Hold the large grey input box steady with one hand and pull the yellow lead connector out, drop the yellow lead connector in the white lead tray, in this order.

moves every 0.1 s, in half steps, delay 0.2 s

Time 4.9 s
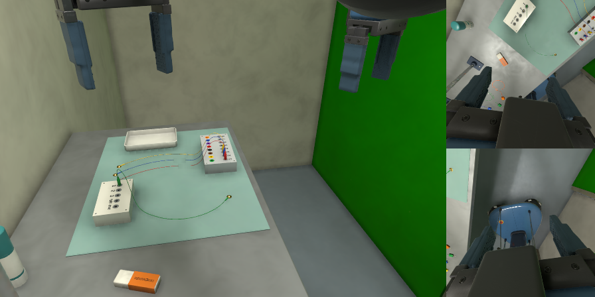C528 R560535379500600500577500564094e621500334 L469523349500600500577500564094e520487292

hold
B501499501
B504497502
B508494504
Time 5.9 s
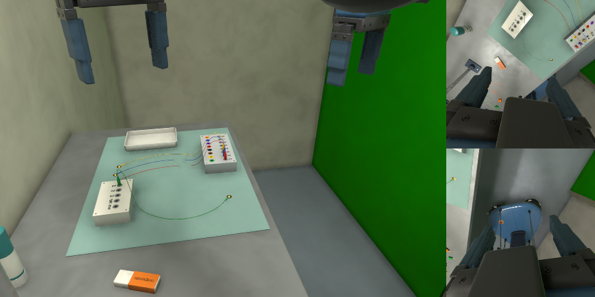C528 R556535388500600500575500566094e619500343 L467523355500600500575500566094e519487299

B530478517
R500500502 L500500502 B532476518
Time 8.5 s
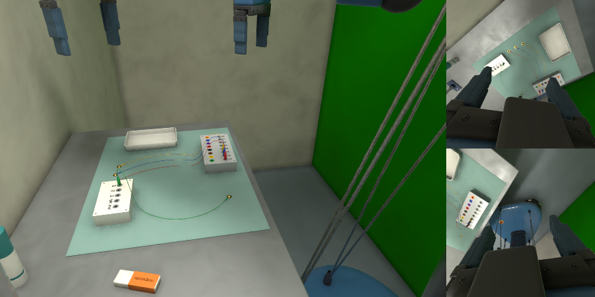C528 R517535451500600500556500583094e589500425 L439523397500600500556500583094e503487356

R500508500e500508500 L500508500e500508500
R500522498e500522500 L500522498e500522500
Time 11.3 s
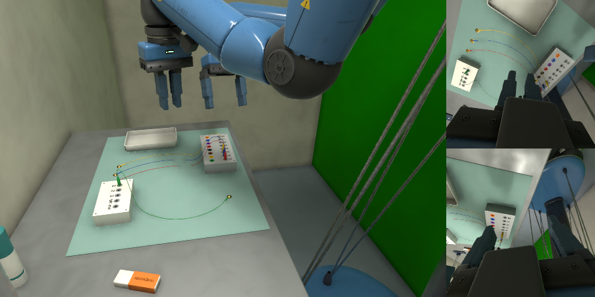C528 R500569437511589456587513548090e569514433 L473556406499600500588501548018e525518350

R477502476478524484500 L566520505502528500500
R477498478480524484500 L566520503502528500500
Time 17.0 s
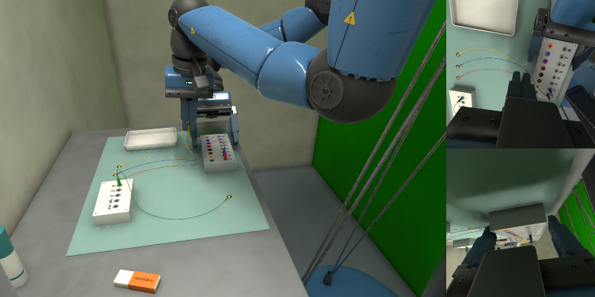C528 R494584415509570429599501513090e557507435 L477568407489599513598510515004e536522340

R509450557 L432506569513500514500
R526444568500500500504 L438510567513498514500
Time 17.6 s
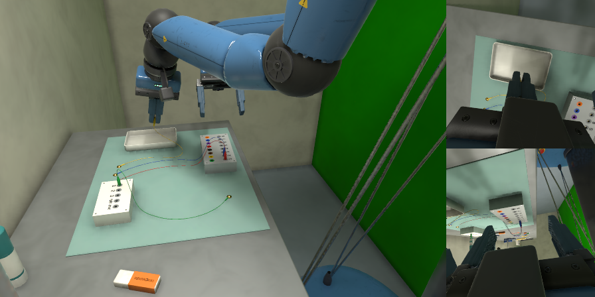C528 R500569433508570429599501512090e564510439 L455572427475593527596521518004e525518352

R512486518 L491542506
L495534503
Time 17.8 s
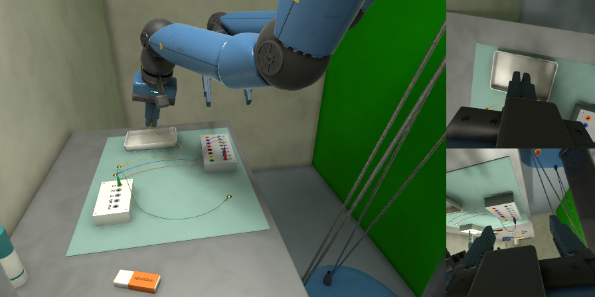C528 R503565438509570429599501513094e567511440 L452577430474592528596522518004e522516354

L498520502
hold
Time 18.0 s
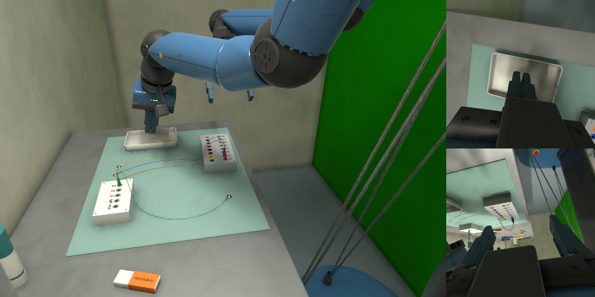C528 R504564439509570429599500513094e567511441 L451581430473592528596523518004e521516355

hold
hold
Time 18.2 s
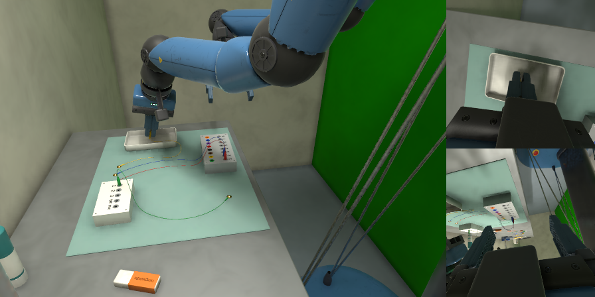C528 R504564439509570429599500513094e567511441 L451583430473592528596523518004e521516356

L500500500500500500526
hold
hold
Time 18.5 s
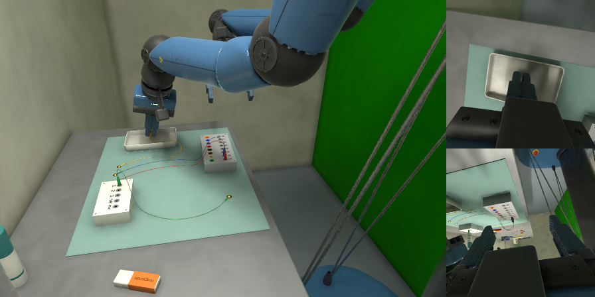C528 R504564439509570429599500513094e567511441 L451583430473592528596523518004e521516356

hold
hold
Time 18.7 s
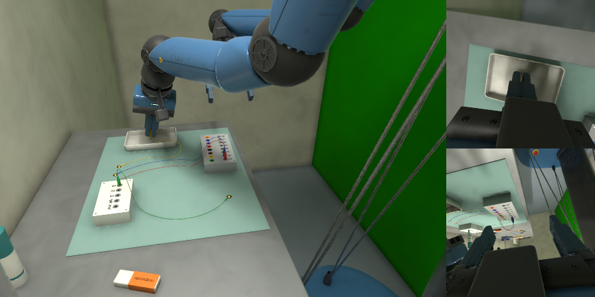C528 R504564439510570429599500513094e567511441 L451583430473592528596523518011e521516356

hold
L502496498
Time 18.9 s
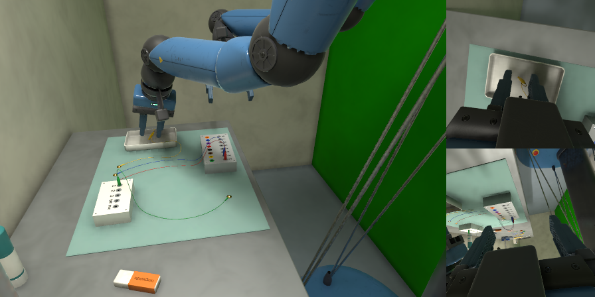C528 R504564439510570429599500513094e567511441 L451583430473592528596523518030e521516356

L503480495
L505462495500500500540
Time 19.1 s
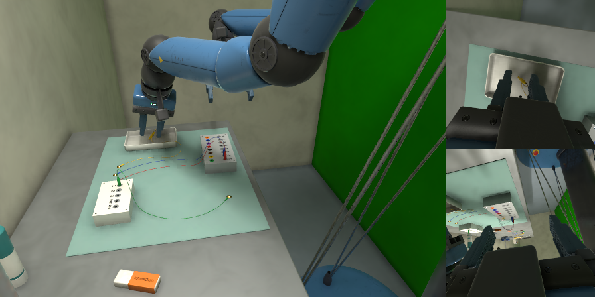C528 R504564439510570429599500513094e567511441 L451583430473592528596523518030e521516356

L509446492500500500540
L510434490500500500540
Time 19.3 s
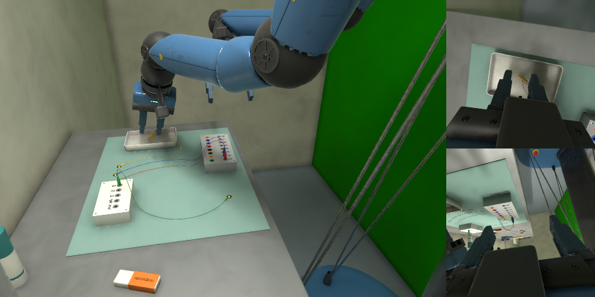C528 R504564439510570429599500513094e567511441 L452580430473592528596523518030e521516355

L508430490500500500540
L508436490500500498540
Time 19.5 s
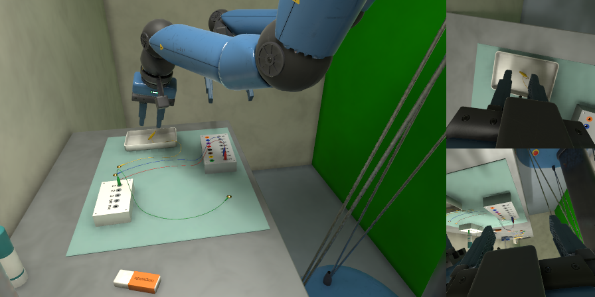C528 R504564439510570429599500513094e567511441 L453573429473592528596523518030e523517354

L507452493500500498540
L505468495500500500538
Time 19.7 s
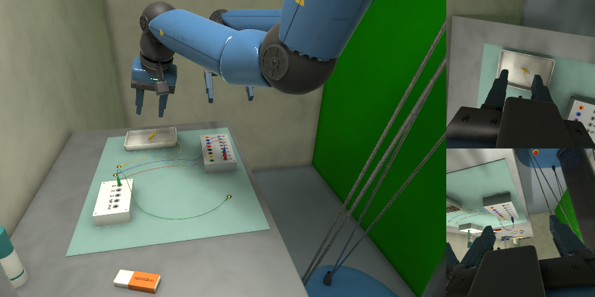C528 R504564439510570429599500513094e567511441 L454566428473592529596523518049e524517353

L502484498
L500494500
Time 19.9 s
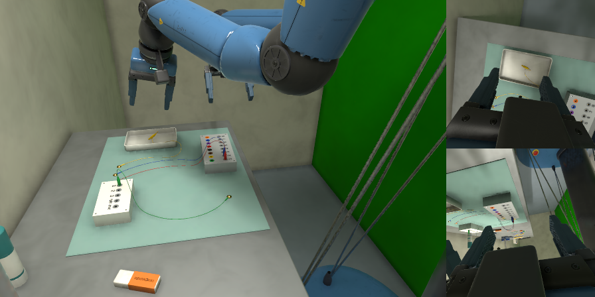C528 R504564439510570429599500513094e567511441 L454561427473592529596522518070e524517352

hold
hold
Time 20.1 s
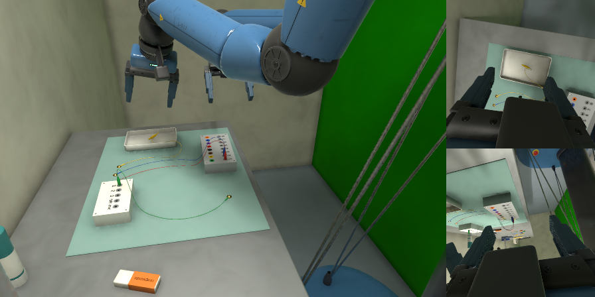C528 R504564439510570429599500513094e567511441 L454560427473592529596523518092e524518352

hold
hold
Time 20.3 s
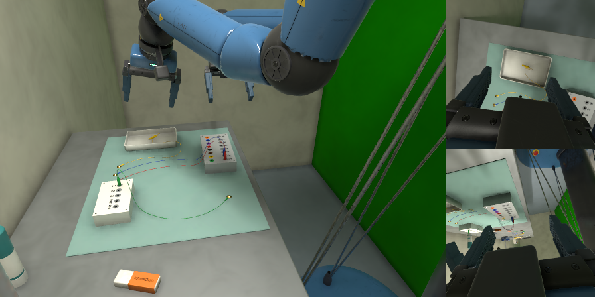C528 R504564439510570429599500513094e567511441 L455560427473592529596522518094e524518352

hold
hold
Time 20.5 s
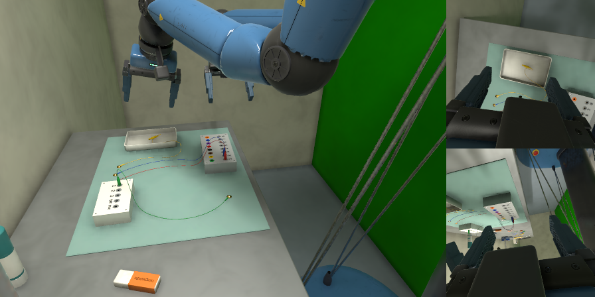C528 R504564439510570429599500513094e567511441 L454560427473592529596522518094e524518352

hold
hold
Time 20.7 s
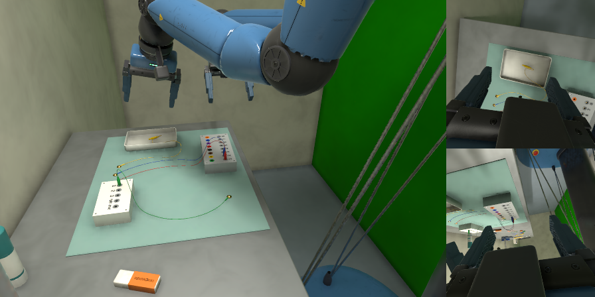C528 R504564439510570429599500513094e567511441 L454560427473592529596522518094e524518352

hold
hold
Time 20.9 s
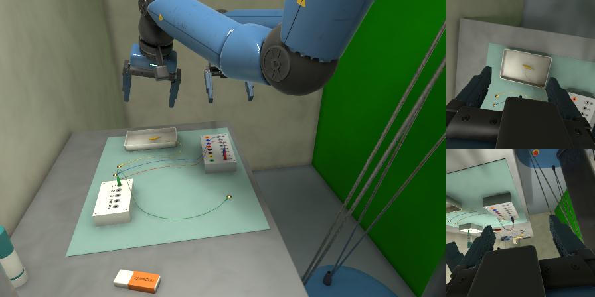C528 R504564439510570429599500513094e567511441 L454560427473592529596522518094e524518352

hold
hold
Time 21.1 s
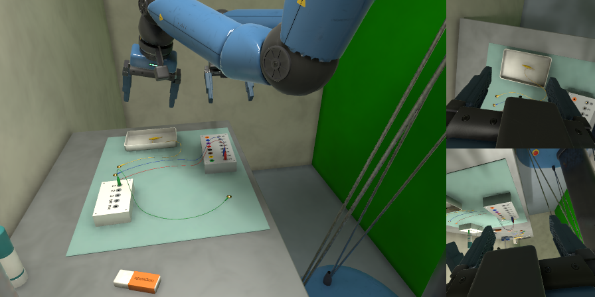C528 R504564439510570429599500513094e567511441 L454560427473592529596522518094e524518352

hold
hold
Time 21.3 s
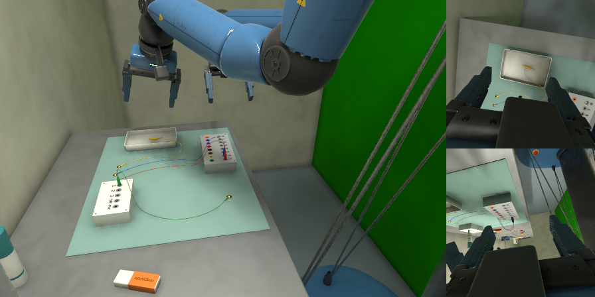C528 R504564439510570429599500513094e567511441 L454560427473592529596522518094e524518352

hold
hold
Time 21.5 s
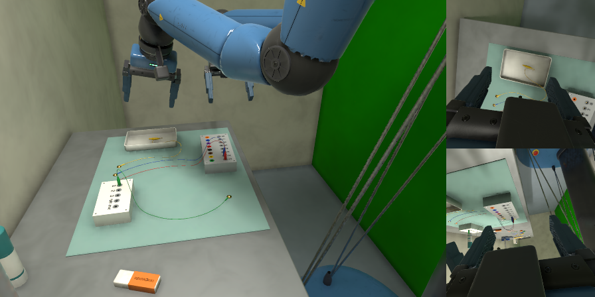C528 R504564439510570429599500513094e567511441 L454560427473592529596522518094e524518352

hold
hold
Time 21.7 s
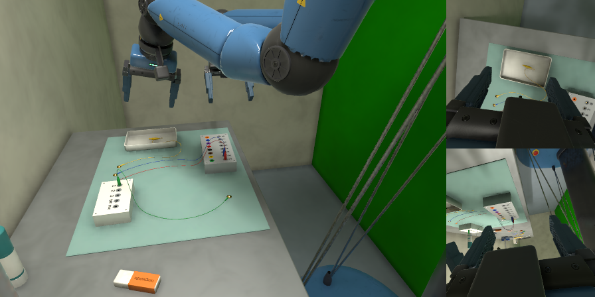C528 R504564439510570429599500513094e567511441 L454560427473592529596522518094e524518352

hold
hold
